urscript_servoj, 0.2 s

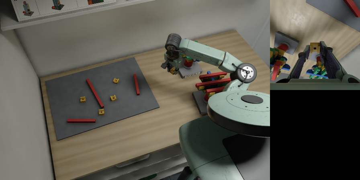R joints 61 112 -72 109 -74 105 -63, 672 -50 206, 9 -19 -98, 91 42 0, 29. Torso joints 613. Base. Camera -94 456 1250, 55 -20 -81, -32 -95 1
servoj([1.0560, 1.9555, -1.2548, 1.9002, -1.2880, 1.8243, -1.0990])
rq_move(193)
set_torso([0.613])
set_base([0.000, 0.000, 0.0000])

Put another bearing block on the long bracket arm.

servoj([1.0865, 1.9660, -1.2718, 1.7752, -1.3242, 1.8520, -1.1787])
rq_move(254)
set_base([0.000, 0.000, 0.0001])
